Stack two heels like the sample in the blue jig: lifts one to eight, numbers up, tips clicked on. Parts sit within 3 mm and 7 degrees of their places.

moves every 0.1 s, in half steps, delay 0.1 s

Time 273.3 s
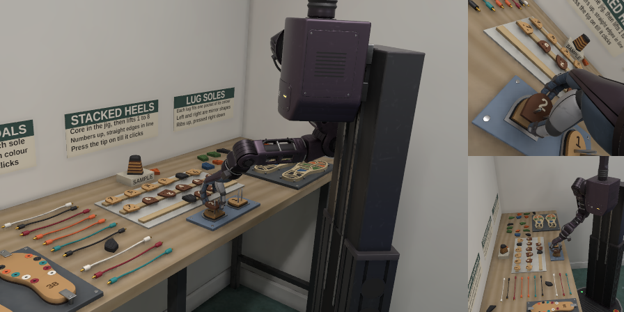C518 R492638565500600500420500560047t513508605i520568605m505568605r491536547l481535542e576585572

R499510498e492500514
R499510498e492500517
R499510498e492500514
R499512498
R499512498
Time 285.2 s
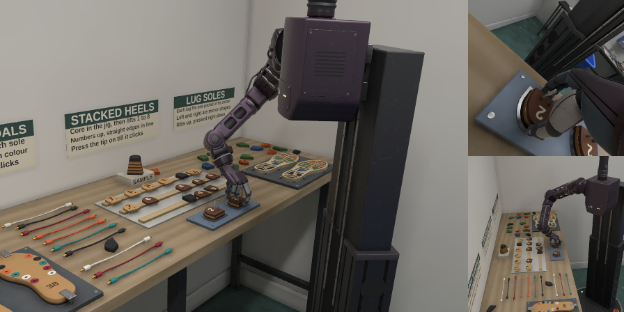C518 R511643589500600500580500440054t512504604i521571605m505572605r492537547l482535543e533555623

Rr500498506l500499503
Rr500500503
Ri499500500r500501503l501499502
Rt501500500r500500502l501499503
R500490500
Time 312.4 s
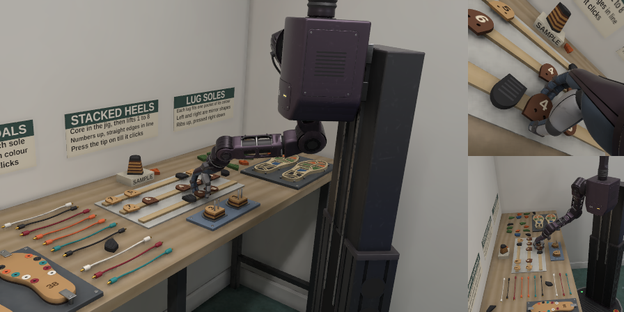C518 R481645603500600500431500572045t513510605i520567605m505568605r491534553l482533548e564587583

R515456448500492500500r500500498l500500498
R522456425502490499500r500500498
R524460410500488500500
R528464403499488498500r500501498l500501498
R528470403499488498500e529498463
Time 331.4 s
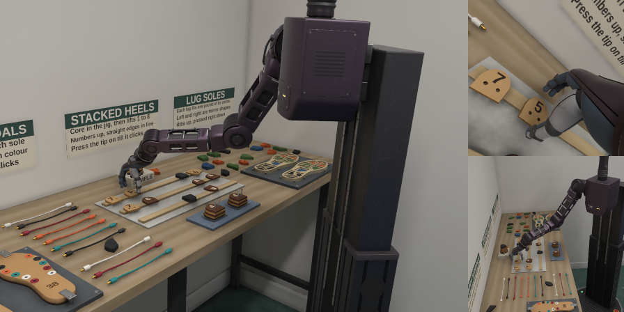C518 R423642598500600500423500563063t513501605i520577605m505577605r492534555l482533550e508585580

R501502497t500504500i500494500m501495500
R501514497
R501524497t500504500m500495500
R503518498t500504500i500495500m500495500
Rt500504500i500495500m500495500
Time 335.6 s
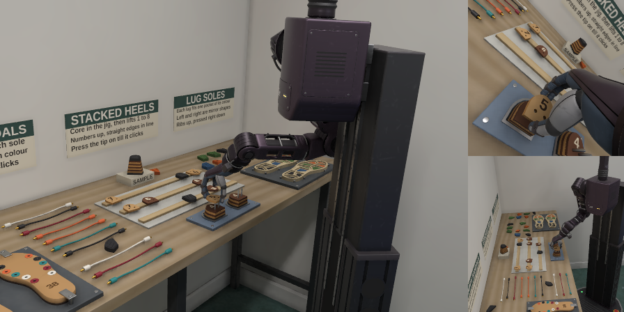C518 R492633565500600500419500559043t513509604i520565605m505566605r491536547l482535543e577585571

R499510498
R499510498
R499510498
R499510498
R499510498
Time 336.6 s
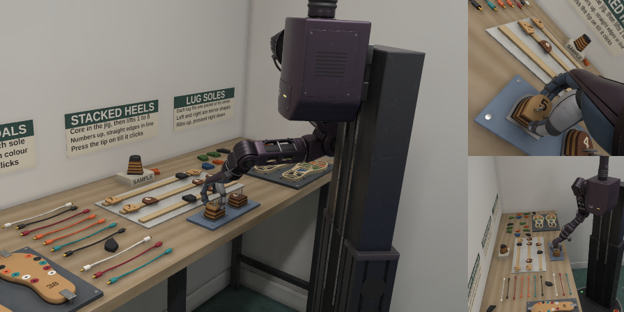C518 R493639565500600500419500559043t514509605i520565605m505566605r491536547l482535543e576585572

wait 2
Rt500510499i499495499m500496499
Rt500503500i500498500m500498500
Rt500499500i500501500m500501500
Rt500497500i500503500m500503500
Rt500495500i500505500m500505500
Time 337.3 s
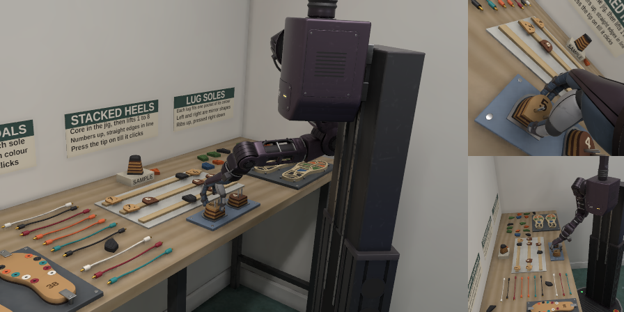C518 R492639565500600500419500559046t513507605i520566605m505567605r491536547l482535543e575585574

Rt500491500i500512500m500511500r500500503l500499503
Rt500495500i500509500m500508500r500499503
Rr500498506l501498505
Rt499501500r500500504l500499502
Rr500500503l501498503
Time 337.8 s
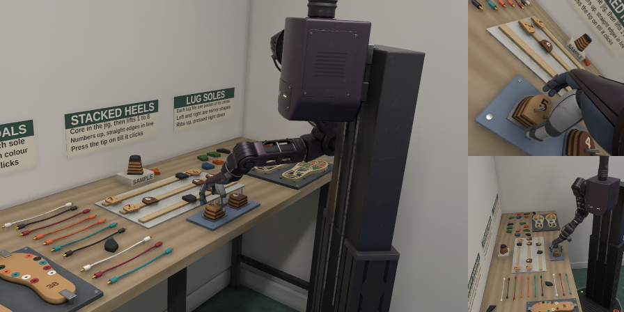C518 R492639565500600500419500559063t513501605i520577605m505576605r491534551l482534547e575585574

R499498498r500500502l501499502
R499488498r500500502
R498476501l500500501
R496460512r500500501l500500501
R492452529e499494514
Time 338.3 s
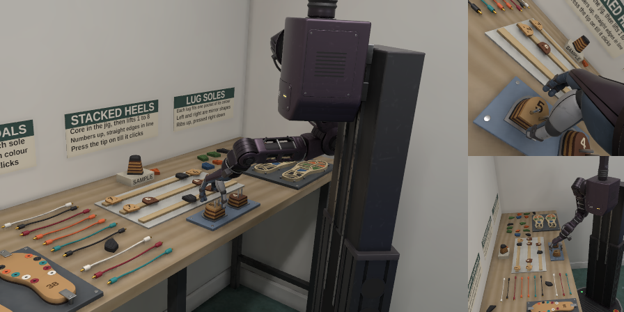C518 R492635565500600500419500559063t512501605i520577605m505577605r491534554l482532549e575585574

R483468560e497492525
R476490587502498499500e488486550
R475506600e484480569
R473512601500498500500
R474514598500498500500
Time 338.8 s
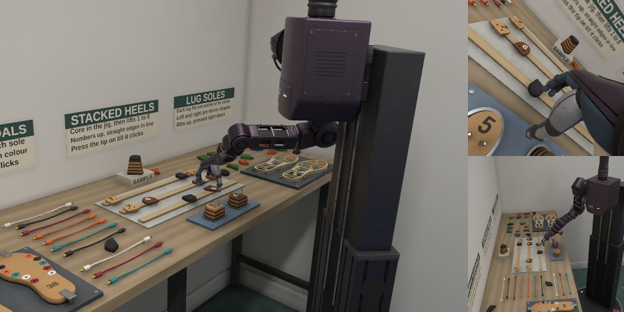C518 R487631585500600500419500558063t512501605i520577605m505577605r491534555l482532550e573582585

R475512597500498500500
R475514597500498500500
R474514598501498502500
R474514598503498501500
R474514598502498499500e461468555
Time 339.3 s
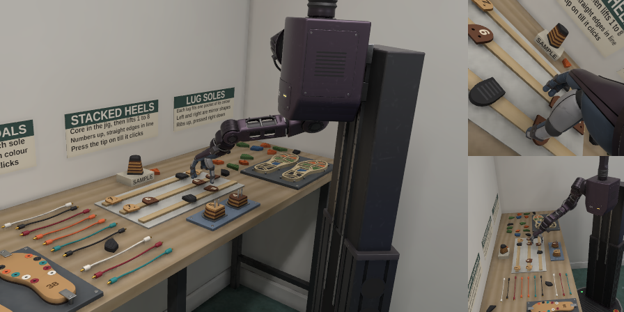C518 R481635613500600500417500556063t512501605i520577605m505577605r491534555l482532550e567575601

R474514598500498500500e455466553
R474514598500496500500e452466548
R474514598e446468542
R476514595e439468538
R477514589503498501500
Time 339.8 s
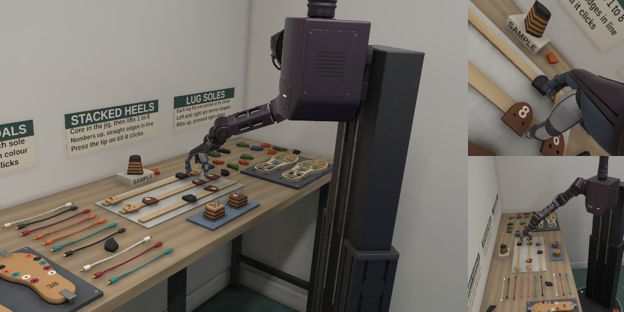C518 R474639640500600499416501554063t512501605i520577605m505577605r491534555l482532550e554566614

R479512581
R484508559
R491502536500500500500
R498500515
hold
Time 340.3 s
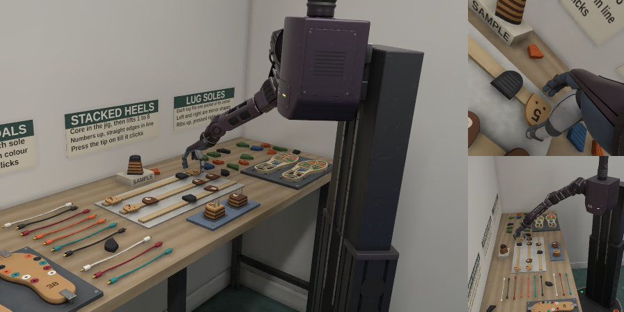C518 R470642657500600500415500553063t512501605i520577605m505577605r491534555l482532550e539560620

hold
hold
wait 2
R501498494
hold
R501498494
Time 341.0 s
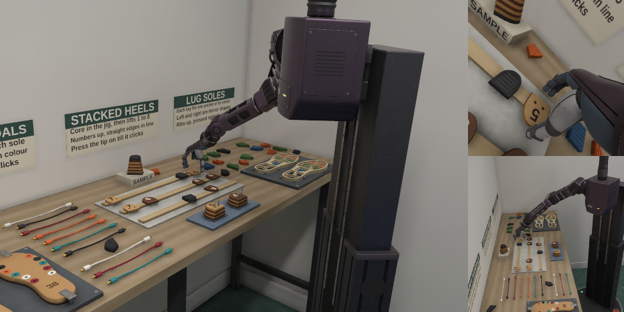C518 R470642656500600500415500553063t512501605i520577605m505577605r491534555l482532550e539560620

hold
hold
R502512496t500504500i500496500m500495500
R504524495500498500500
R501518494t500504500i500495500m500495500
Rt500504500i500495500m500495500
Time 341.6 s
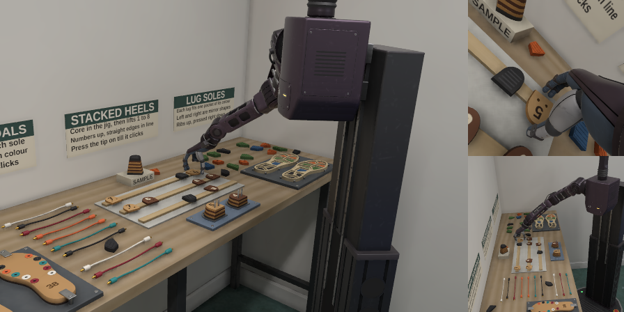C518 R470645656500600499415500553057t513504605i520574605m505573605r491534555l482532550e538561619

Rt500504500i500495500m500495500
Rt500504500i500495500m500495500
Rt500504500i500495500m500495500
Rt500499500i500495500m499500500
Rt500501500i500499500m500499500
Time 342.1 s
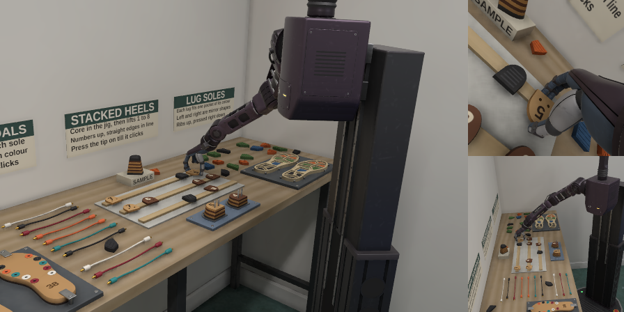C518 R470645656500600499415500553047t513508605i520568605m505567605r491534555l482532550e538561619

Rt500506500i500499500m500498500
Rt501512499i500497499m500495499r500500498l501501498
Rt501514499i499495500m500494499
R500486496502498499500t501512499i499495499r500500498
R501474494502494499500t500513498i499492499m500492498r500500498l500500498
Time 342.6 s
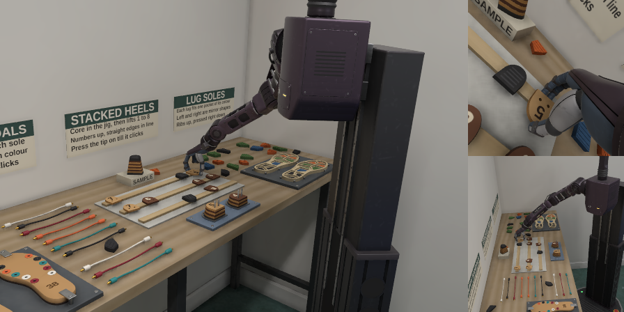C518 R470645656500600500415500553045t513509605i520567605m505567605r491534554l482533548e538561619

R508468486499476494500t500513499r500500498
R511468477496456486500i500493499r500500498l500500498
R514474473499442479500
R513480468501436476500r500500498l500501498
R517482459503428475500
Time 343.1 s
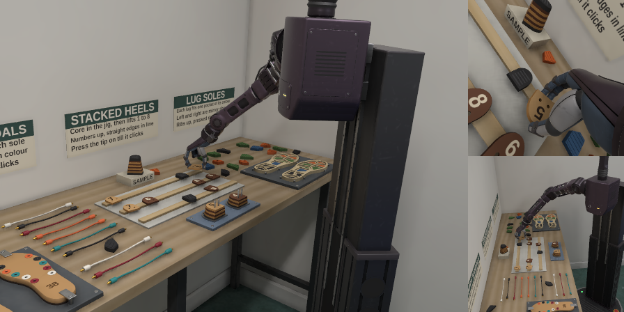C518 R473638652511599501403511521044t512509605i520566605m505566605r492534551l482533546e536548626

R520482452508420474500
R525482449510414478500m500494499r500501498l500501498
R531482443510410482500
R537484438510412489500
R545484428507412496500
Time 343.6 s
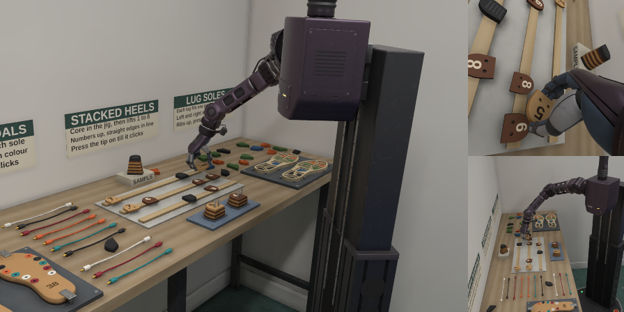C518 R479634641523595521414530457044t512509605i520566605m505566605r492535548l482535543e536543628

R551486422499412498500t501514499i499494500r500501499
R553488418491412501500
R553488418485412502500
R554488420481414500500
R552490421479414496500e506508499
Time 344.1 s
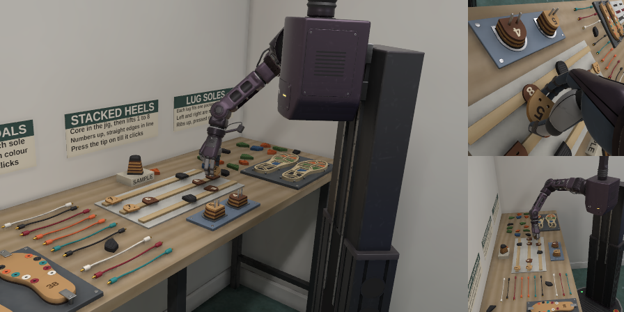C518 R491631621500596529473528408044t512509605i520566606m505566605r492536547l482535543e541535630

R550492420476412491500e481504500
R548494421478414488500e470512497
R546496422482416485500
R542500427486422485500
R537506438490434487500
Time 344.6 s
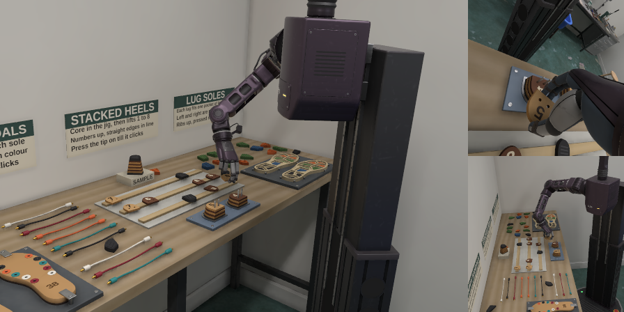C518 R504629599494600506550508414044t512509605i520566606m505566605r492536547l482535543e538538629

R527506453495450491500e487540487
R516504469500468496500e486522492
R508502483501484497500e491510496
Re496504498
R501500497
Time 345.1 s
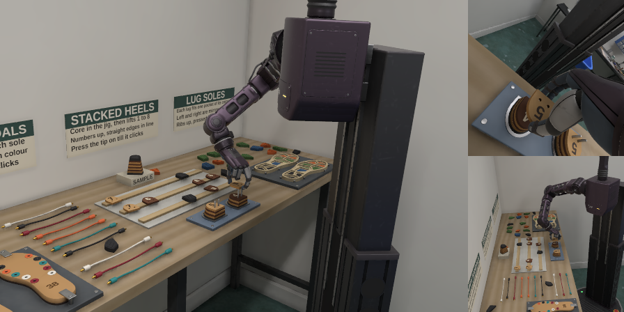C518 R511630589500600500580500440044t512509605i520566606m505566605r492536547l482535543e535547627

R499500498500500500500
hold
R500502496500498500500
R501504494e496500500
R501506494500498500500e493498500
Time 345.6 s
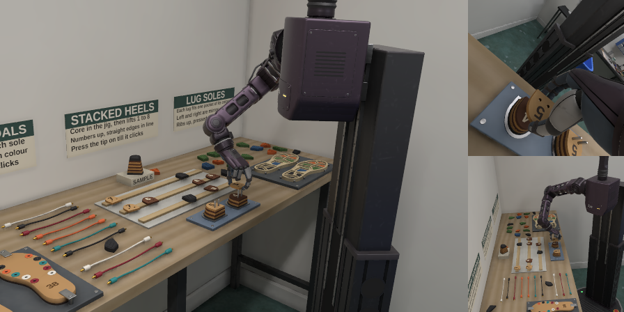C518 R511631588500600500581500442044t512509605i520566606m505566605r492536547l482535543e535547626

R501508497e493500500
R501510497t502513499i500494499e494502499
R501510497e494502499
R499510498e496504498
R499500498
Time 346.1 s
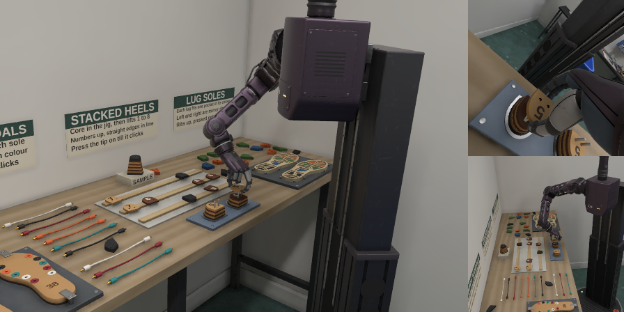C518 R511633588500600500582500442044t513509605i520566605m505566605r492536547l482535543e533548626

R501496497
hold
hold
hold
hold
R499496498
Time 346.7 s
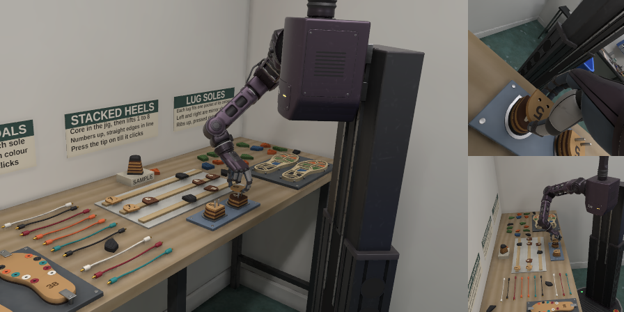C518 R511632588500600500582500442044t514509605i520566605m505566605r492536547l482535543e533547626

R499492498
R499488498
R501490497t500514499m499494499
R501494497
hold
